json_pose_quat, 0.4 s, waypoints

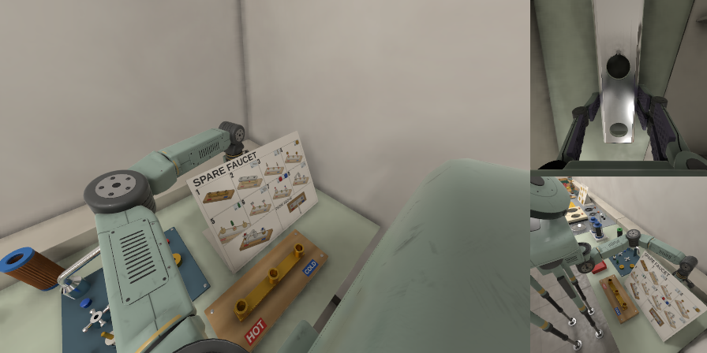R 711 -355 24, 0 0 -100, -99 -11 0, 55. Base. Camera 220 -58 534, 57 -53 -63, -68 -74 0
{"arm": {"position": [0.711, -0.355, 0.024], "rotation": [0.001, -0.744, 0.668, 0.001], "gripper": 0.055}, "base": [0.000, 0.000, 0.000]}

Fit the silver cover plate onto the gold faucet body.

{"arm": {"position": [0.707, -0.352, 0.180], "rotation": [0.000, -0.741, 0.671, -0.001], "gripper": 0.046}}
